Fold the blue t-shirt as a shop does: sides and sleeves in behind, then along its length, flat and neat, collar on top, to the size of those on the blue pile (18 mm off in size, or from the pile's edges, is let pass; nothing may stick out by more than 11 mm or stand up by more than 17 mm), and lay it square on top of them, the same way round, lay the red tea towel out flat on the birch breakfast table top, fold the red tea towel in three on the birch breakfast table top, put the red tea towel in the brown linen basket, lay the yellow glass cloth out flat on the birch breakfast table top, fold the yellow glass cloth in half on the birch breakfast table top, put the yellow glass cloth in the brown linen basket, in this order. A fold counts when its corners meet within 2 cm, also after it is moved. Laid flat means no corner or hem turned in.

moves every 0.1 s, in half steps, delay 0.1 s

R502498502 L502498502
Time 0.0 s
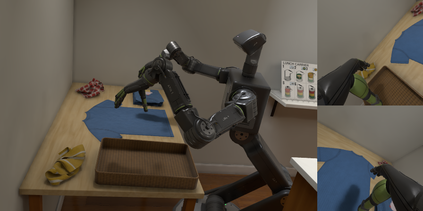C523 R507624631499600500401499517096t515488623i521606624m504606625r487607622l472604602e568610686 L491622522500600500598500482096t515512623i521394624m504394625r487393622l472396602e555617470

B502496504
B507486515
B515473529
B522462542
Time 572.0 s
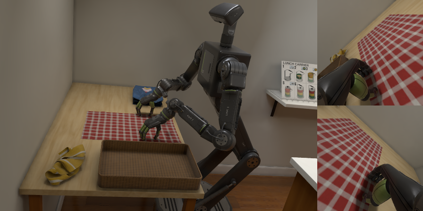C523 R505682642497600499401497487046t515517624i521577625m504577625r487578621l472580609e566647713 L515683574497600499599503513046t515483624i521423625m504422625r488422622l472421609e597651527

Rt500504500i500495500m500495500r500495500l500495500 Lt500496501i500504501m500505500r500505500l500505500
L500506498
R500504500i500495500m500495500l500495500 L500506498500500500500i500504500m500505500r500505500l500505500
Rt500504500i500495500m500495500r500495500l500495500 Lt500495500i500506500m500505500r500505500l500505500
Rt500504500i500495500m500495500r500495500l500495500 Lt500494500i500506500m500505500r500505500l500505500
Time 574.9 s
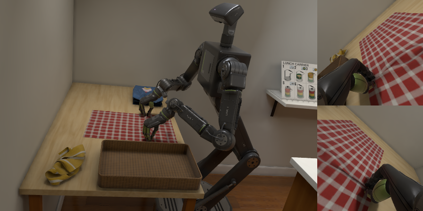C523 R504682642497600499401497487001t515530624i521546624m504546625r487547622l472549609e565647713 L514683574497600500599503513000t514464625i522449625m504451625r488453622l472451609e596651527

R494502501 L493506497
R494502499
R494502499 L494506499
L496506499
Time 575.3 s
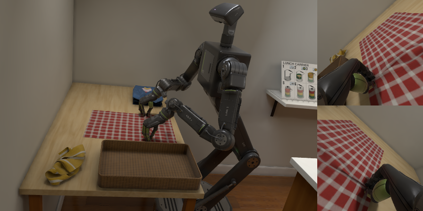C523 R504682642497600499401497487001t515530624i521546624m504546625r487547622l472549609e565647713 L513683574497600500599503513000t514464625i522450625m504451625r488453622l472451609e595651527

R496502499 L495506497
R494502499 L495506497
L495506497
R494502501 L496506499
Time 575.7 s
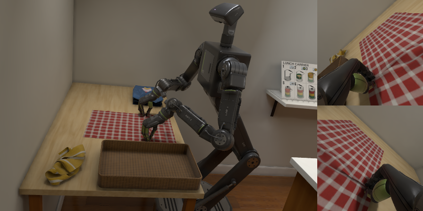C523 R503682642498600500401497487001t515530624i521546624m504545625r487547622l472549609e564648712 L513683574497600500599503513000t514464625i522449625m504451625r488453622l472451609e595651527

R494502499 L495506497
R494502499 L495506497
L495506497
R496502501 L495506497
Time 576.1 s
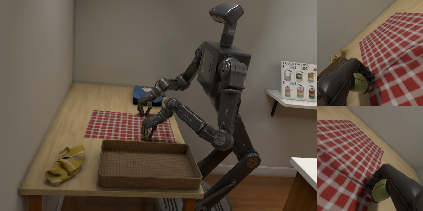C523 R502682642497600499401497487001t515530624i521546624m504545625r487547622l472549609e564648712 L512683574497600500599503513000t515464625i522449625m504451625r488453622l472451609e594651527

R494502501 L495506497
R494502499 L495506497
R494502499 L496506499
L496506499
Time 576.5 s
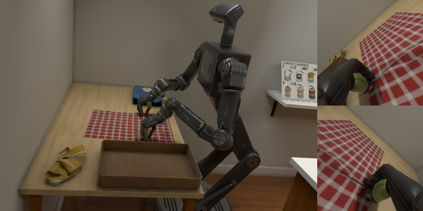C523 R501682641497600499401497487001t515530624i521546624m504545625r487547622l472549609e563648712 L511683574497600500599503513000t514464625i522449625m504451625r488453622l472451609e594651527

hold
L498506498
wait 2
R498498500t501513497i499494498 L500502498t502483495i498511496m500504498
R498492500t502522493i499489495m501495497 L498496498t503474490i497516494m501507497
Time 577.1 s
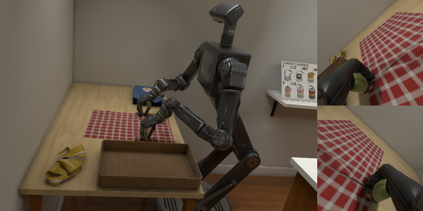C523 R501682641497600499401497487001t515530624i521546624m504545625r487547622l472549609e563648712 L511683574497600500599503513000t514464625i522449625m504451625r488453622l472451609e593652527

R498484498t503529489i498485493m501493496 L496486499t504467485i497520491m501509496
R498476498t503529488 L496478501t505466484m501509495
R498470500e484492500 L494470501t505467484
R496466499t503528488e480492499 L490466499
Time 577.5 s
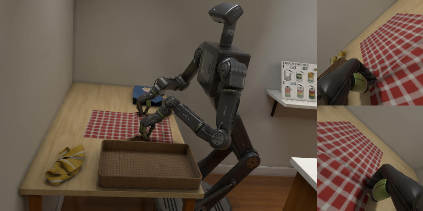C523 R500680641498600499401497487000t516533624i520546624m503544624r487547622l472549609e562647711 L510681574497600500599503513000t513462625i523452625m504450626r488453622l472451609e592651528

R488470500 L484468498
R482474499t502528488 L482474499e471494498
R482480499500502500500 L481480497
R484484498 L483484496
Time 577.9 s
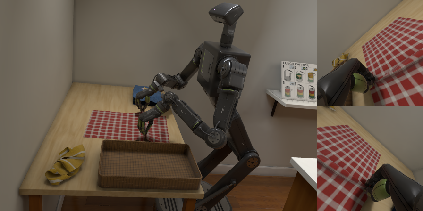C523 R498674641497600500401497487000t516534624i521546624m503544624r487547622l472549609e558646711 L506675573497600500599503513000t512462624i522451625m503450626r488453622l472451609e587651528

R488490498 L488490498
R492492499 L492492499500502500500
hold
hold
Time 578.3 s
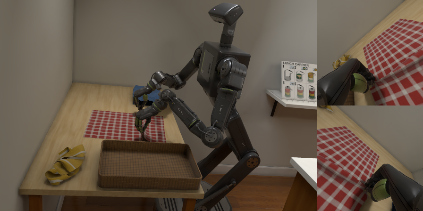C523 R495671640498600500401497487000t516534624i521546624m503544624r487547622l472549609e555646709 L503673573497600499599503513000t512462624i522451625m503450626r488453622l472451609e583650528

hold
hold
R498492500 L498492498
R494486499 L494486499
R488478498 L486478498
